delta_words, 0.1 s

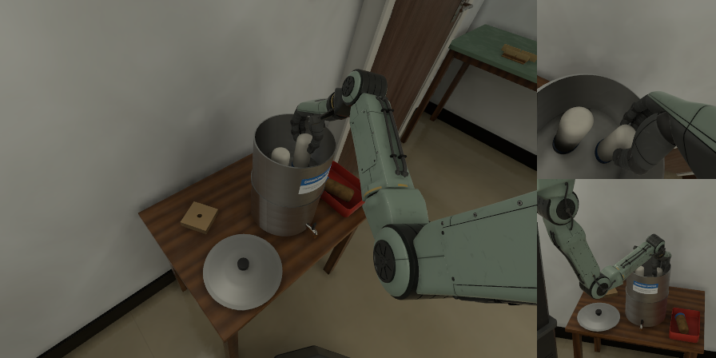R 144 522 620, 0 100 0, -43 0 90, 41, tips 21 26 148, 32 86 150, 7 86 150, -13 52 67. Base. Camera 1434, 5 74 67, 100 -7 0

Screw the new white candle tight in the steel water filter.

R right 1 up 1 ccw 2 open 1t500500500i500501500m500501500r500500500 B500500500
